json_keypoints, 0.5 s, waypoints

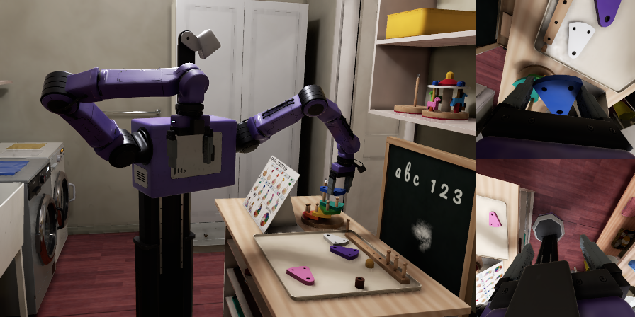R 386 -175 1259, 0 0 -100, 0 -100 0, 94. L 189 669 1005, -17 2 -99, -11 -99 0, 82. Base. Camera 1365 -740 1505, -79 58 -21, 59 81 3
{"right": {"points": [385.9, -174.9, 1378.6, 385.8, -117.8, 1258.6, 386.0, -231.8, 1258.5]}, "left": {"points": [209.3, 667.2, 1123.7, 183.6, 618.2, 1005.6, 194.9, 720.0, 1005.2]}, "base": [0.0, 0.0, 0.000]}

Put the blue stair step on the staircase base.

{"right": {"points": [385.7, -174.7, 1378.9, 385.7, -117.7, 1258.9, 385.8, -231.7, 1258.9]}, "left": {"points": [113.2, 793.3, 1174.6, 118.4, 743.0, 1056.4, 73.0, 823.5, 1056.3]}, "base": [0.1, 0.0, 0.000]}
